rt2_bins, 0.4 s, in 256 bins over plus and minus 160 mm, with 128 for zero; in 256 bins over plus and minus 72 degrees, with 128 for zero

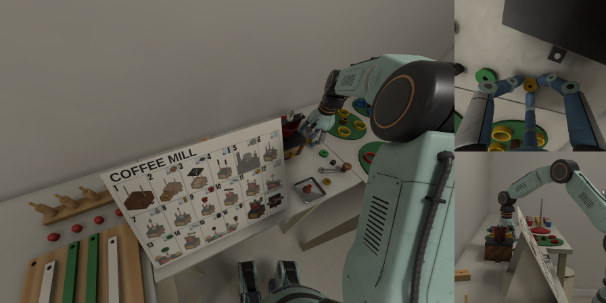R 532 -141 19, 0 0 -100, 98 21 0, 29, tips 0 -23 147, 20 11 147, -19 11 147. Camera 52 210 557, 61 0 -79, -1 -100 0

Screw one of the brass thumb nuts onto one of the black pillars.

0 128 128 126 128 128 128 245 128 132 128 124 126 128 131 126 128
